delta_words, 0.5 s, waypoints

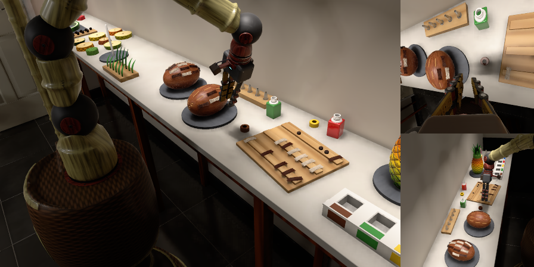R 40 525 979, -19 91 36, 49 41 -77, 22. Base. Camera 1510, -6 55 83, 99 11 0

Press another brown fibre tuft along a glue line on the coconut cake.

R right 74 down 43 near 125 tipnear 18 cw 4 tipright 9 B500500500
